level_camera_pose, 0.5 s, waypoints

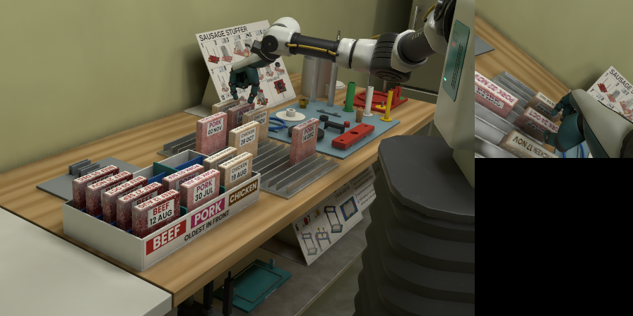R 46 490 1610, 0 100 0, -82 0 57, 19, tips 15 23 124, 15 71 126, 6 43 74, -10 40 66, -21 39 60. Base. Camera 638, 2 39 92, 100 -6 0
R511623653500600500418500557019t500500500i500500500m500500500r500500500l500500500 B500500500

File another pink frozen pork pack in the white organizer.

R511623652500600500418500557020
